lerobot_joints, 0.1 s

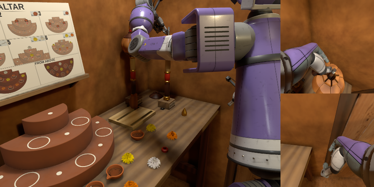R joints 63 50 -80 124 4 -94 140, 435 -183 69, 34 22 -91, 54 -84 0, 30, tips 16 16 107, 16 78 108, 6 43 74, -10 40 66. L joints 98 30 -26 72 69 -89 42, 643 158 448, -8 -66 -75, -99 -2 12, 9, tips 16 -30 125, 15 -64 125, 7 -44 69, -10 -41 62. Torso joints 442. Base. Camera -549 451 562, 92 -11 -37, -12 -99 -2
{"right_j1.pos": 62.8, "right_j2.pos": 49.9, "right_j3.pos": -79.8, "right_j4.pos": 124.4, "right_j5.pos": 4.1, "right_j6.pos": -93.8, "right_j7.pos": 140.3, "right_grip.pos": 31, "right_thumb_x.pos": 16.4, "right_thumb_y.pos": 15.6, "right_thumb_z.pos": 107.2, "right_index_x.pos": 15.8, "right_index_y.pos": 78.3, "right_index_z.pos": 107.7, "right_middle_x.pos": 6.0, "right_middle_y.pos": 43.3, "right_middle_z.pos": 74.1, "right_ring_x.pos": -9.8, "right_ring_y.pos": 40.2, "right_ring_z.pos": 65.9, "left_j1.pos": 98.3, "left_j2.pos": 30.0, "left_j3.pos": -26.0, "left_j4.pos": 72.1, "left_j5.pos": 68.8, "left_j6.pos": -88.9, "left_j7.pos": 41.8, "left_grip.pos": 9, "left_thumb_x.pos": 15.6, "left_thumb_y.pos": -29.5, "left_thumb_z.pos": 124.9, "left_index_x.pos": 15.4, "left_index_y.pos": -63.5, "left_index_z.pos": 125.5, "left_middle_x.pos": 6.7, "left_middle_y.pos": -43.6, "left_middle_z.pos": 69.3, "left_ring_x.pos": -9.7, "left_ring_y.pos": -41.2, "left_ring_z.pos": 61.7, "t1.pos": 442.0, "forward.pos": 0.0, "left.pos": 0.0, "turn_left.pos": 0.0}

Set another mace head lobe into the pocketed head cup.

{"right_j1.pos": 62.8, "right_j2.pos": 49.9, "right_j3.pos": -79.8, "right_j4.pos": 124.4, "right_j5.pos": 4.1, "right_j6.pos": -93.8, "right_j7.pos": 140.3, "right_grip.pos": 32, "right_thumb_x.pos": 15.8, "right_thumb_y.pos": 16.2, "right_thumb_z.pos": 107.3, "right_index_x.pos": 15.7, "right_index_y.pos": 78.1, "right_index_z.pos": 107.7, "right_middle_x.pos": 6.0, "right_middle_y.pos": 43.5, "right_middle_z.pos": 73.8, "right_ring_x.pos": -9.8, "right_ring_y.pos": 40.2, "right_ring_z.pos": 66.0, "left_j1.pos": 100.2, "left_j2.pos": 29.4, "left_j3.pos": -26.2, "left_j4.pos": 70.5, "left_j5.pos": 68.7, "left_j6.pos": -89.7, "left_j7.pos": 41.6, "left_grip.pos": 9, "left_thumb_x.pos": 15.4, "left_thumb_y.pos": -29.3, "left_thumb_z.pos": 124.9, "left_index_x.pos": 15.2, "left_index_y.pos": -63.4, "left_index_z.pos": 125.4, "left_middle_x.pos": 6.7, "left_middle_y.pos": -43.6, "left_middle_z.pos": 71.4, "left_ring_x.pos": -9.7, "left_ring_y.pos": -40.2, "left_ring_z.pos": 64.7, "t1.pos": 442.1, "forward.pos": -0.1, "left.pos": -0.2, "turn_left.pos": 0.0}
